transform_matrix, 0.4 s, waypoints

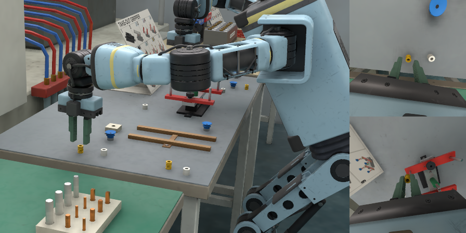R 425 -99 133, 0 0 -100, -99 17 0, 14. L 552 490 42, 1 1 -100, -99 11 -1, 30. Base. Camera -25 1723 581, 23 -92 -32, -96 -27 6
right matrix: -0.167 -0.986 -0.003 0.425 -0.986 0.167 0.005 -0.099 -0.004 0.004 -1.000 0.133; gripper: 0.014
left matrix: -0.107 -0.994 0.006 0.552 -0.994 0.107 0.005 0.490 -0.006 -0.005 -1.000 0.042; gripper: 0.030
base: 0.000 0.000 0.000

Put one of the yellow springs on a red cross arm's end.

right matrix: -0.167 -0.986 -0.003 0.420 -0.986 0.167 0.005 -0.090 -0.004 0.003 -1.000 0.128; gripper: 0.008
left matrix: -0.107 -0.994 0.006 0.552 -0.994 0.107 0.005 0.490 -0.005 -0.005 -1.000 0.042
